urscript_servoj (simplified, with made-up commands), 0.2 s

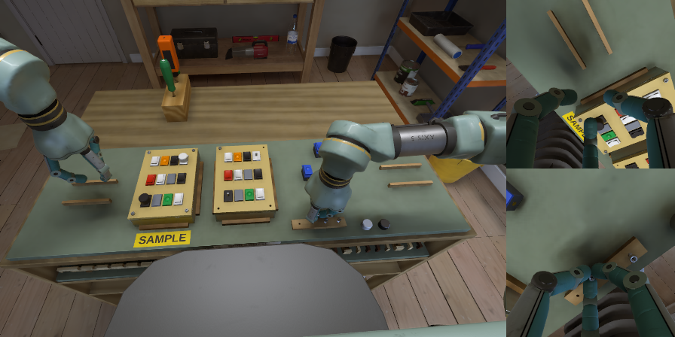R joints 80 45 -98 130 -136 100 41, 364 -180 44, 0 0 -100, -97 -26 0, 4, tips 0 -8 146, 9 4 146, -10 5 146. L joints 98 61 -98 112 -121 106 17, 446 324 148, 0 0 -100, 100 -1 0, 37, tips 0 27 146, 23 -14 147, -23 -14 147. Torso joints 325. Base. Head -4 52. Camera 100 -4 577, 61 -4 -79, -7 -100 0
right: servoj([1.3979, 0.7837, -1.7083, 2.2695, -2.3739, 1.7492, 0.7103])
right: rq_move(248)
right: set_thumb([0.000, -0.008, 0.146])
right: set_index([0.009, 0.004, 0.146])
right: set_middle([-0.010, 0.005, 0.146])
left: servoj([1.7045, 1.0634, -1.7081, 1.9580, -2.1033, 1.8415, 0.2997])
left: rq_move(188)
left: set_thumb([0.000, 0.027, 0.146])
left: set_index([0.023, -0.014, 0.147])
left: set_middle([-0.023, -0.014, 0.147])
set_torso([0.325])
set_base([0.000, 0.000, 0.0000])
set_head([-0.0671, 0.9094])

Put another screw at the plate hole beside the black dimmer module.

right: servoj([1.4702, 0.7879, -1.6680, 2.2997, -2.3023, 1.8027, 0.6978])
right: rq_move(255)
right: set_thumb([0.000, -0.003, 0.143])
right: set_index([-0.001, 0.001, 0.141])
right: set_middle([0.000, 0.000, 0.141])
left: set_thumb([0.000, 0.026, 0.146])
left: set_index([0.022, -0.013, 0.146])
left: set_middle([-0.023, -0.013, 0.146])
set_base([0.000, 0.000, 0.0003])
